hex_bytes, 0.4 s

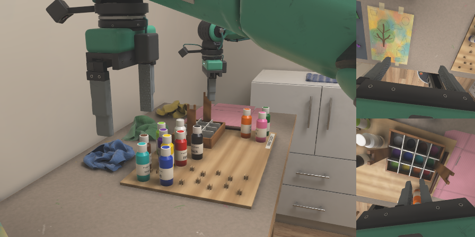R 105 271 1105, 0 100 0, -7 0 100, 18. L -73 143 481, 0 100 0, 37 0 93, 110. Base. Camera 1242, 0 30 95, 100 1 0

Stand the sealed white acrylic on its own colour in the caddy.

98569C72180E80E46BD61800800800800800800000800800800
